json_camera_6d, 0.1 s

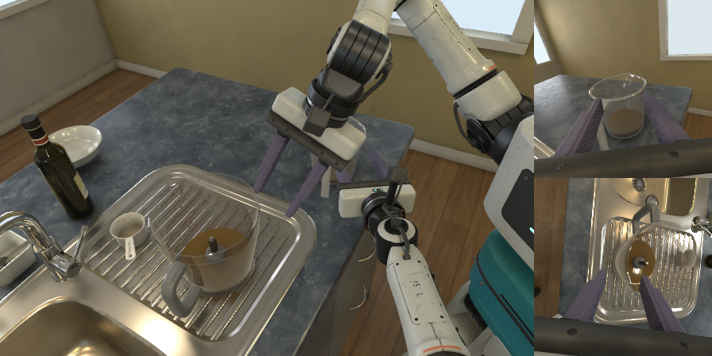R 16 30 627, -37 70 61, -80 -58 19, 54. L 186 -41 815, -5 -55 84, 100 -8 1, 64. Camera 689, -6 -73 -68
{"right": {"position": [0.016, 0.030, 0.627], "rotation": [-0.483, 0.419, -0.769, -0.796, -0.577, 0.185], "gripper": 0.054}, "left": {"position": [0.186, -0.041, 0.815], "rotation": [-0.055, -0.835, -0.548, 0.997, -0.076, 0.015], "gripper": 0.064}}

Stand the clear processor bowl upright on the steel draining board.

{"right": {"position": [0.024, 0.019, 0.621], "rotation": [-0.484, 0.424, -0.766, -0.798, -0.573, 0.187], "gripper": 0.054}, "left": {"position": [0.186, -0.041, 0.815], "rotation": [-0.056, -0.835, -0.547, 0.997, -0.076, 0.014], "gripper": 0.064}}
